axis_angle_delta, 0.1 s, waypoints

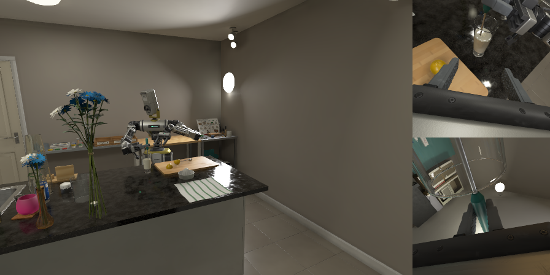R 669 26 228, 31 92 24, -95 32 0, 19. L 505 100 205, 72 -40 -57, -48 -88 0, 79. Base. Camera 2428 346 608, -98 8 -18, 9 100 -1

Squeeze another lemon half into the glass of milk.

right position: 0.4 -1.1 0.1; gripper: 0.0
left position: 0.0 0.1 0.0; rotation: -0.17 0.92 0.35 0.6
base: 0.0 0.0 0.0
